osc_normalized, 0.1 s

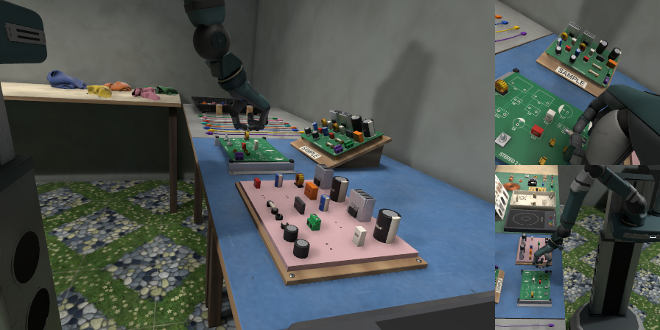R 246 -489 885, 25 4 -97, -2 -100 -4, 0, tips 17 37 106, 19 53 108, 6 43 67. Base. Camera -446 -318 1044, 92 -23 -33, -22 -97 8

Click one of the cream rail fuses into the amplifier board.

[0.009, -0.005, -0.064, 0.001, -0.004, -0.003, 1.00, 0.000, 0.000, 0.000, 0.000, 0.000, 0.000, 0.000, 0.000, 0.000, 0.000, 0.000, 0.000]
